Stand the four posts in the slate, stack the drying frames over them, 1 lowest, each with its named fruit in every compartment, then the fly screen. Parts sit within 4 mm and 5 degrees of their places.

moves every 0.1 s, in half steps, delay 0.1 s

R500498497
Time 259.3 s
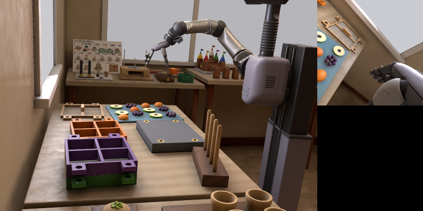C515 R499555654500600500400500497081t513490603i518589604m503590605r489590602e579509706

R500494497
R500480497e500482500
R503462497e500464500
R503442497e500448500
R503432497e501442499
R501436499e501444499
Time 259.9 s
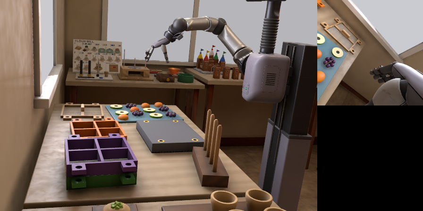C515 R500548654500600500400500497081t513490603i518589604m503590605r489590602e579502706

R501442499e501446499
R501448499e500448500
R500450497e499448501
R500460497e497450503
hold
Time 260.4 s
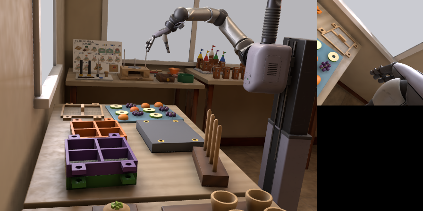C515 R499537654500600500400500497081t513490603i518589604m503590605r489590602e579491706

hold
hold
hold
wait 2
Rr500498500
Ri501500500m501500500r500479500
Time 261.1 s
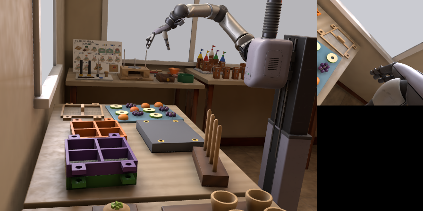C515 R499535654500600500400500497081t513490603i518589604m503590605r489589602e579489706

Ri502500500r501454487
Rm502500500r502450465
Rr502467454
Rr501489469
Rr501498486
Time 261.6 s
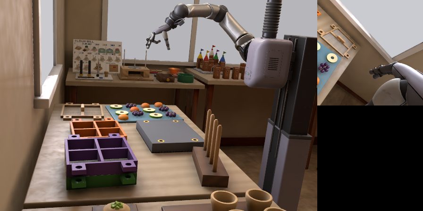C515 R499535654500600500400500497081t513490603i520589604m505590605r491534560e579489706

Rr500500495
Rr500500497 B500501500
B500507502
B499517506
B499529510
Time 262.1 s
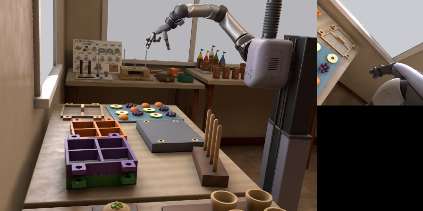C515 R499535651500600499400500496081t513489603i520589604m505590605r491534555e578489703

B498540513
B498550516
B497558519
B497564521
B497568523
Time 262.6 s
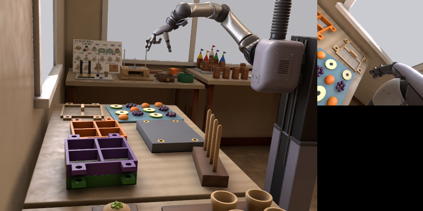C515 R501535612500600499401500489081t513489603i520589604m505590605r491534555e576489674

R503498497 B497570523
B496570523
B496568522
B497563521
B498557519
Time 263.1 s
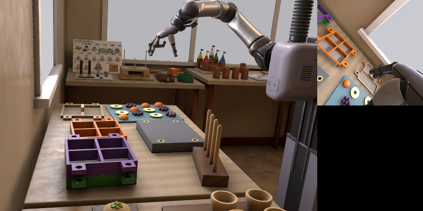C515 R506535570500600500402500482081t513489603i520589604m505590605r491534555e576489634

B498549517
B498540514
B499530510
B499518506
hold
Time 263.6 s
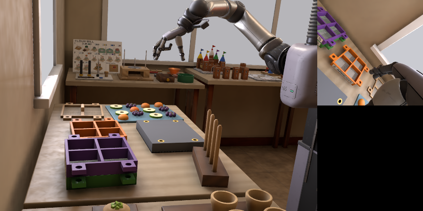C515 R510535545500600500403500478081t513489603i520589604m505590605r491534555e577489613

hold
hold
hold
hold
hold
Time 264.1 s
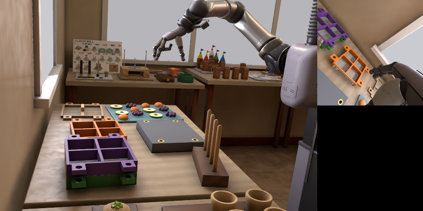C515 R510535546500600500403500478081t513489603i520589604m505590605r491534555e577489613

R500498497
R496496498498500504500
R489490494495502510500
R482482489491502517500
R474472486486504524500
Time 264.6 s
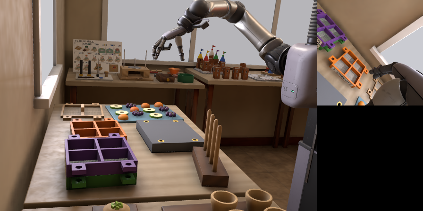C515 R508534545496600497402496478081t513489603i520589604m505590605r491534555e578489613

R467464482482502530500
R461454479477500537500
R462442470471496543500
R463432463467492547500
R472422455463486548500
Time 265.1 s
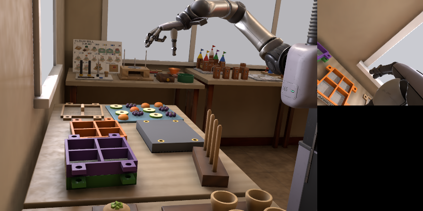C515 R499523539468592478409464481081t513489603i520589604m505590605r491534555e579490614

R484416447460480548500
R501412439457470548500e501516518
R520414430457462545500e501514516
R541422424462452538500e501512513
R561436416465442530500e497512508
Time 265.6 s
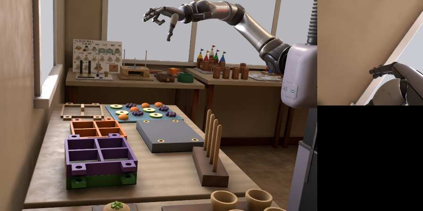C515 R499507527452571448428434478081t513489603i520589604m505590605r491534555e579492617

R579454414471434519500e494512505
R595480415481430506500e490512501
R607508418493428495500
R612534427506430483500e482512492
R610558442519434474500e481512488
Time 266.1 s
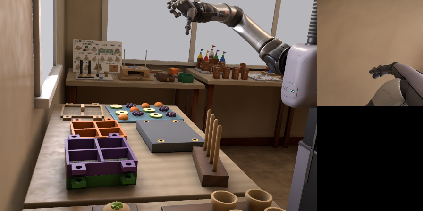C515 R518503509480560423446427457081t513489603i520589604m505590605r491534555e577495617

R601582459534444466500e479510486
R589600478547456462500e478512485
R571610497557470461500e478514485
R550616513565486464500e478514482
R529614528569502469500e479514484
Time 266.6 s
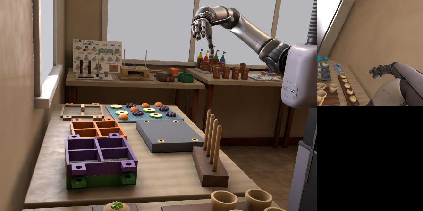C515 R537523506520581445450460423081t513489603i520589604m505590605r491534555e573497614

R506606538570516476500e479512484
R487596548567530482500e479512484
R470582553564540490500e481512485
R458568555555550498500e484512485
R450554552549554506500e485512487
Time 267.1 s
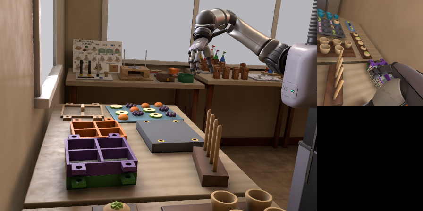C515 R535543517525595482432504427081t513489603i520589604m505590605r491534555e569500611

R446538550541556512500e486510488
R444524546532556517500e486510488
R446514542523554519500e489510491
R450506535518548522500e492508491
R456500529513542520500e492506491
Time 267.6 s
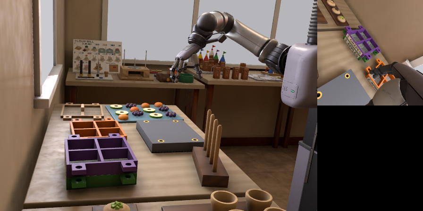C515 R523549527511599497409509460081t513489603i520589604m505590605r491534555e566502609

R464496523509536519500e493504493
R472494517506528516500e495504494
R481496512504520513500e496504496
R490496507
hold
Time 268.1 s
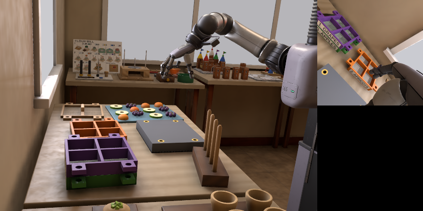C515 R517548531500600500402500478081t513489603i520589604m505590605r491534555e565503608

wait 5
R503498497
hold
hold
R509498486
R518498472500502500500t500504501i500494501m500496500
R535500446t500512501i500485501m500488500
R548504423t500511501m500488500
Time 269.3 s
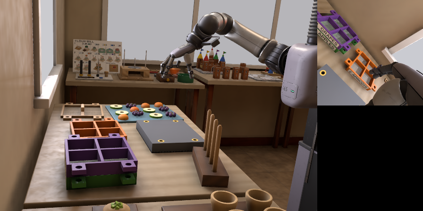C515 R518548529500600500402500479081t513492604i520585605m505587605r491534555e564501606

R561512403t500513500i500489500m500488500e479482424
R568518394t500511500i500489500m500488500e479484413
R571526391t500512500i500488500m500488500e480490404
R569532392t500513500i500488500m500488500
R566538398t500511500i500495500m500489500
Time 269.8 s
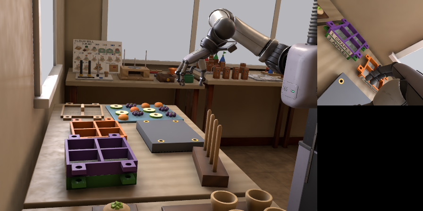C515 R530551510500600500402500479043t513511605i520565606m505568605r491534555e561498588

R560540406t500508500i500495500m500495500
R547534427t500503500m500496500
R533526448t500502499m500498499e495510445
R520514471t501511497i500493498m500492498r500500498
Rt500501500i501500500m500499500r500499500
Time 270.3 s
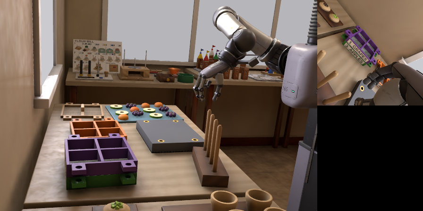C515 R540558494500600500402500479025t513520604i520558605m505558605r491534555e560498573

Ri500501500r500500501
Rr500500501
hold
hold
R501506499
R501514501
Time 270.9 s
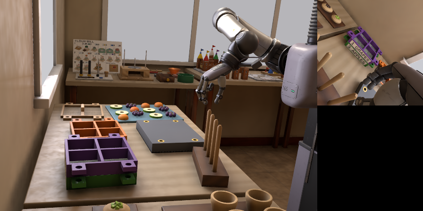C515 R541559493500600500402500479024t513521604i520558605m505558605r491534555e560499572

R501528501
R501538501
R503544500
R503542500t500505500i500496500m500496500
R503532500m500495500
